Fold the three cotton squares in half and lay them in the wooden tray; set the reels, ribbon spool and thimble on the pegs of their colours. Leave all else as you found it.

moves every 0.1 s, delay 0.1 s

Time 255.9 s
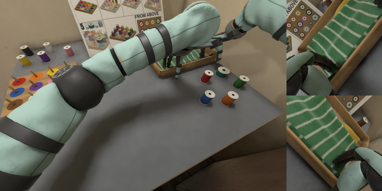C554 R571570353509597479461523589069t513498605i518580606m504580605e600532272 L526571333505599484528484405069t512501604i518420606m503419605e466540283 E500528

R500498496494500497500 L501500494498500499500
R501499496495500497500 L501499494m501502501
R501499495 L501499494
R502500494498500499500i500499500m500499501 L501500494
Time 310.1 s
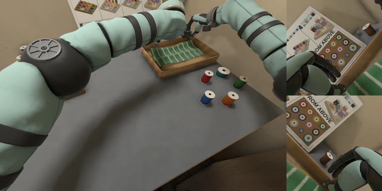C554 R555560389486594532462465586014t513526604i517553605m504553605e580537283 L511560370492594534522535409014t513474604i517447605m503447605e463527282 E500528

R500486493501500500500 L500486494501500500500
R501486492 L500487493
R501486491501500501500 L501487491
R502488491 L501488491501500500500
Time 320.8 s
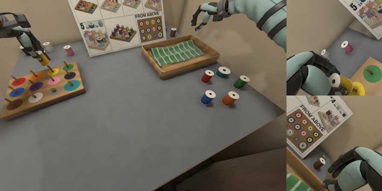C554 R557550384486593534463463585014t513526604i517553605m504553605e589533279 L409553332502600502540501408023t513480604i518444605m503444605e377517246 E500528

hold
L501499499500500501500
L503501498499500503500
L503503498499500504500
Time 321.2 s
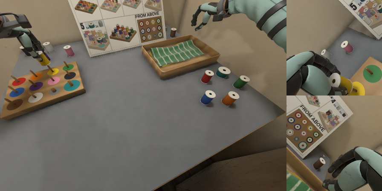C554 R557550384486593534463463585014t513526604i517553605m504553605e589533279 L409554332500600501540501408023t513480604i518444605m503444605e377517247 E500528

L502503499
L501503498
L500503498
L500504499
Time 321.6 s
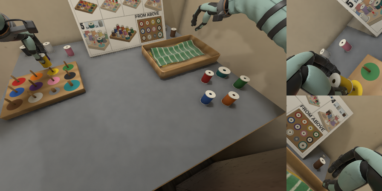C554 R557550384486593534463463585014t513526604i517553605m504553605e589533279 L409556332498600501540501408023t513480604i518444605m503444605e377518247 E500528

L501504499
L501503499
L500503499
L500503499
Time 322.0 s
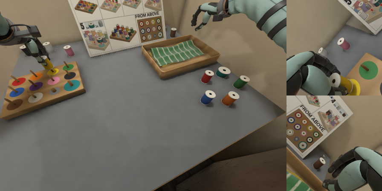C554 R557550384486593534463463585014t513526604i517553605m504553605e589533279 L410558332498600500540501408023t513480604i518444605m503444605e377519248 E500528

L500503499
L500503499
L501503498
L501503498
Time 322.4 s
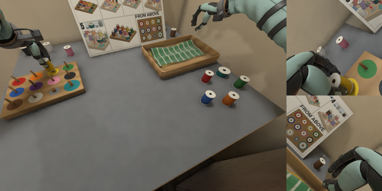C554 R557550384486593534463463585014t513526604i517553605m504553605e589533279 L410561332498600500540501408023t513480604i518444605m503444605e377519248 E500528

L500503499
L500503499
L501503499
L501503499
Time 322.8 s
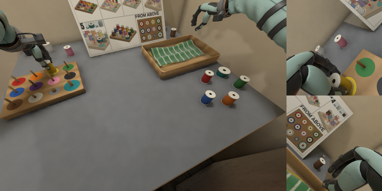C554 R557550384486593534463463585014t513526604i517553605m504553605e589533279 L410562332498600500540501408023t513480604i518444605m503444605e377520248 E500528

hold
Lt500491498i499507498
Lt500489498i499508498m500504499
Lt501488497
Lt500493499i500505499m500503500
Lt500499500i500501500m500501500
